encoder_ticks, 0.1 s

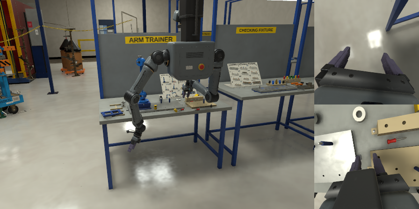R joints -4 -1 -9 114 4 -90 2, 462 -171 849, 33 8 -94, 6 -100 -7, 37. L joints -13 41 -47 69 -7 -54 -60, 133 463 518, -8 46 -89, 87 -40 -28, 94. Torso joints 451. Base. Camera -1516 657 1456, 92 -24 -31, -26 -97 -2
1999,2035,1942,3341,2098,1028,2071,37,1902,2511,1517,2832,1974,1430,1369,94,451,0,0,2048

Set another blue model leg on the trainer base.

1999,2034,1932,3338,2100,1030,2078,37,1899,2518,1520,2832,1972,1433,1370,94,451,-1,-16,2048
